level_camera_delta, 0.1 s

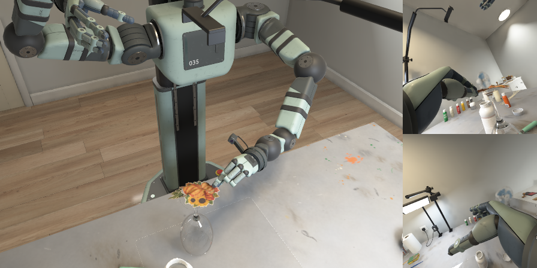R -147 233 571, 89 35 -28, -27 -8 -96, 81, tips 13 -10 103, 18 89 104, 3 90 105, -11 90 102. L 31 607 553, -76 40 -52, 2 81 59, 0, tips 11 -36 106, 14 -44 106, 5 -37 59, -8 -34 52. Camera 804, 0 63 77, 100 1 0

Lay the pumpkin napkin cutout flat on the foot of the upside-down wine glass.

R500500500500500500500 L501500495499506500500t502493498i501507498m500500500r500500500
